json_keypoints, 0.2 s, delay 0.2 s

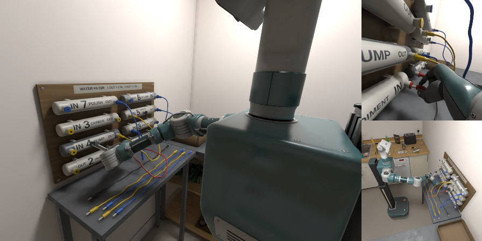R 720 -140 97, 62 -35 -70, 13 -84 53, 0, tips 11 37 124, 16 59 125, 6 45 62, -10 43 55, -22 42 50. Base. Camera 6 312 505, 58 -77 -27, -79 -61 5
{"arm": {"points": [645.5, -98.8, 181.2, 718.5, -131.9, 91.4, 721.1, -148.8, 102.0], "thumb": [11.3, 37.4, 123.7], "index": [15.6, 59.5, 125.4], "middle": [6.4, 45.5, 62.3], "ring": [-9.8, 43.2, 55.4], "little": [-22.4, 42.4, 50.4]}, "base": [0.0, 0.0, 0.000]}

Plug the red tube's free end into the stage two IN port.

{"arm": {"points": [647.5, -95.1, 180.5, 720.8, -127.5, 90.6, 723.4, -144.6, 101.2], "thumb": [17.0, 53.5, 118.0], "index": [18.7, 42.3, 118.8], "middle": [6.4, 45.6, 62.3], "ring": [-9.9, 43.3, 55.2], "little": [-22.1, 42.4, 50.3]}, "base": [0.2, 0.0, 0.001]}
